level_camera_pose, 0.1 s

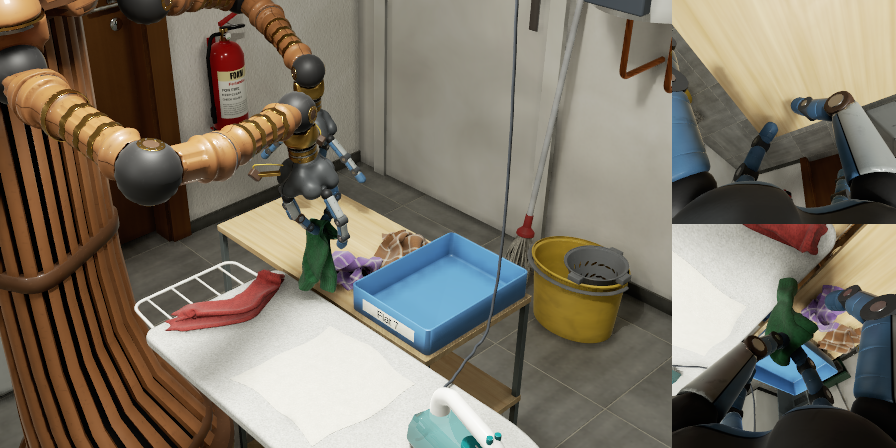R -64 1042 1717, 11 99 9, 75 -14 65, 4, tips 0 -3 178, 80 0 179, 2 21 177, -80 0 179. L -86 1145 2161, 0 100 0, -50 0 -87, 34, tips 0 27 179, 146 0 157, 0 -27 179, -146 0 158. Base. Camera 2124, -1 52 86, 100 2 0
R484761679511599509575486565004t500500500i500500500m500500500r500500500 L479786790500600500450500413034t500500500i500500500m500500500r500500500 B500500500

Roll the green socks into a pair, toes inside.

R484761679511599509574486565000t500523483m499471481
